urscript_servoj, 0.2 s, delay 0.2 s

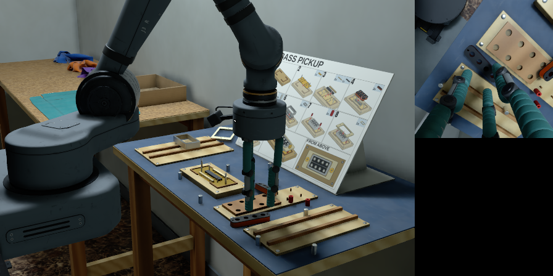R joints -32 59 19 129 -9 37 -31, 443 -43 55, 0 1 -100, 12 99 1, 39. Torso joints 731. Base. Camera -104 -839 493, 46 83 -31, 88 -48 -1
servoj([-0.5504, 1.0271, 0.3305, 2.2515, -0.1505, 0.6545, -0.5371])
rq_move(177)
set_torso([0.731])
set_base([0.000, 0.000, 0.0000])

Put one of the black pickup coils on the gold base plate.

servoj([-0.5566, 1.0321, 0.3485, 2.2565, -0.1476, 0.6270, -0.5213])
set_base([0.000, 0.000, -0.0002])
